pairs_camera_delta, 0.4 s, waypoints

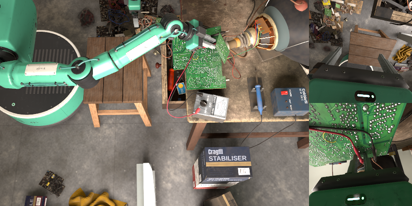R 233 -242 1241, 82 22 53, 5 -95 31, 18. L -79 -397 1354, 2 34 94, 1 94 -34, 110. Camera 1888, -2 -34 -94

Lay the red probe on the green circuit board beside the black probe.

R: position x=+0 y=+0 z=-1 rotation rx=+0.0 ry=-0.1 rz=+0.1 grip=-5 | L: position x=+0 y=+0 z=+0 rotation rx=+0.0 ry=+0.1 rz=+0.0
